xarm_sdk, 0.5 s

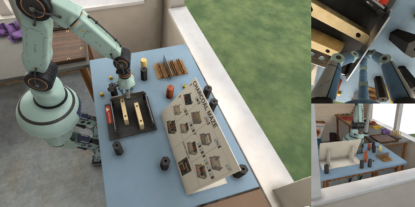R 337 -90 76, -2 -3 -100, 1 100 -3, 0, tips 0 -10 147, 6 3 146, -6 4 145. Base. Camera 321 -721 932, 14 53 -84, 97 -24 1
arm.set_servo_cartesian([337.2, -90.0, 75.9, -178.1, -1.1, 179.5])
arm.set_gripper_position(1)
arm.move_thumb(0.0, -10.4, 146.7)
arm.move_index(6.3, 3.5, 146.4)
arm.move_middle(-5.5, 3.9, 145.4)
base.move(0.0, 0.0, 0.0)

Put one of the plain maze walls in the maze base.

arm.set_servo_cartesian([336.6, -89.6, 54.3, -178.1, -1.0, 179.6])
arm.set_gripper_position(0)
arm.move_thumb(-1.0, 1.7, 140.5)
arm.move_index(-1.8, -5.7, 140.5)
arm.move_middle(5.1, -3.3, 137.4)
base.move(0.0, -0.2, 0.0)
